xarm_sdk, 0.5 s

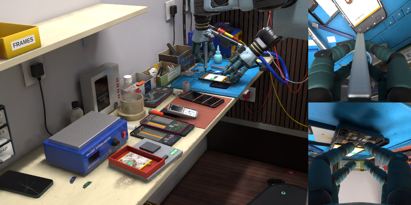R 377 -26 44, 54 47 -70, -65 76 0, 14, tips 19 -15 131, 19 15 131, -19 15 131, -19 -14 131. L 526 -41 76, -2 -2 -100, 39 92 -2, 7, tips 18 12 130, 19 -10 131, -19 -5 130, -19 6 130. Base. Camera -528 1255 645, 66 -62 -42, -70 -71 -5
right.set_servo_cartesian([377.2, -25.7, 43.8, 180.0, 45.3, -139.1])
right.set_gripper_position(106)
right.move_thumb(18.6, -15.5, 130.8)
right.move_index(18.6, 14.6, 130.8)
right.move_middle(-18.6, 14.6, 130.8)
right.move_ring(-18.6, -14.4, 130.9)
left.set_servo_cartesian([525.7, -41.0, 76.4, -178.6, -0.9, 157.1])
left.set_gripper_position(51)
left.move_thumb(18.0, 12.4, 130.3)
left.move_index(18.6, -10.5, 130.8)
left.move_middle(-18.6, -4.6, 129.7)
left.move_ring(-18.6, 5.5, 130.4)
base.move(0.0, 0.0, 0.0)

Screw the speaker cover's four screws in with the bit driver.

right.set_servo_cartesian([378.1, -26.8, 37.3, 180.0, 44.9, -139.3])
right.set_gripper_position(143)
right.move_thumb(19.6, -16.7, 131.2)
right.move_index(18.6, 18.6, 132.3)
right.move_middle(-18.6, 14.9, 131.0)
right.move_ring(-18.6, -14.8, 131.1)
left.set_servo_cartesian([504.7, -53.1, 70.7, -178.6, -0.9, 85.0])
left.set_gripper_position(0)
left.move_thumb(18.5, -3.2, 123.5)
left.move_index(19.6, 13.8, 117.7)
left.move_middle(-18.6, 15.2, 118.1)
left.move_ring(-18.6, -15.5, 118.3)
base.move(-0.1, -0.1, 0.0)
